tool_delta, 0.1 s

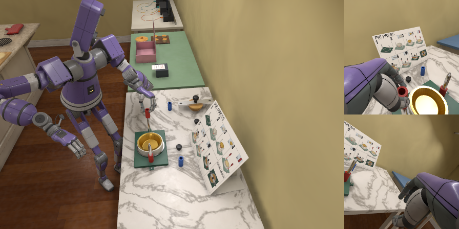R -443 852 699, 36 91 -22, 77 -42 -47, 40, tips 15 20 124, 21 74 126, 4 74 125, -13 74 121. L -149 854 1009, -3 87 -49, -99 4 14, 20, tips 15 -28 124, 21 -62 126, 4 -64 125, -13 -56 122. Base. Camera 1920, -1 66 75, 100 1 0

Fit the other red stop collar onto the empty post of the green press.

R500500500500500500499t500500500i500499500r500500500 L494501510500500500486t502489497i499508497m500503499 B500500500
